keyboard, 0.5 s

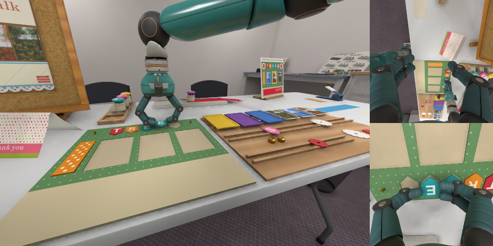R -74 157 346, -2 100 0, -97 -2 -26, 28, tips 0 -24 129, 12 21 130, -12 21 130. L -361 -115 130, 0 100 0, -25 -1 97, 67, tips 0 43 146, 12 -41 146, -12 -41 146. Base. Head -14 24. Camera 930, 0 41 91, 100 0 0

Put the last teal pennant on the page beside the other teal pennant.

R> f6 i1 x3
